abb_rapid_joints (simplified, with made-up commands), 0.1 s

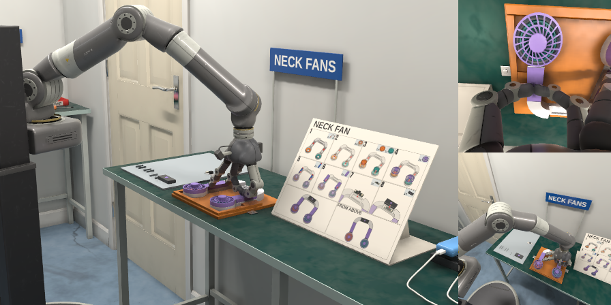R joints 66 53 0 76 -16 58 -157, 330 -610 835, 0 -2 -100, 26 97 -2, 0, tips 0 -13 157, 30 124 157, 0 8 158, -30 122 160. Torso joints 740. Camera -984 -1646 1378, 75 62 -24, 64 -77 1
MoveAbsJ [65.9,53.0,-0.1,76.0,-15.9,58.5,-156.6], v10, fine, tool0;
g_MoveTo 0.0;
Set_thumb [0.0,-13.3,156.7];
Set_index [30.3,124.4,157.1];
Set_middle [0.0,7.5,158.4];
Set_ring [-30.3,121.7,159.7];
Set_torso [740.4];

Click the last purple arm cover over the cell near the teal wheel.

MoveAbsJ [65.9,52.1,0.0,76.2,-16.3,60.2,-157.1], v40, fine, tool0;
g_MoveTo 16.6;
Set_thumb [0.0,-21.9,158.6];
Set_index [30.3,123.7,157.4];
Set_middle [0.0,21.8,160.3];
Set_ring [-30.3,125.2,156.3];
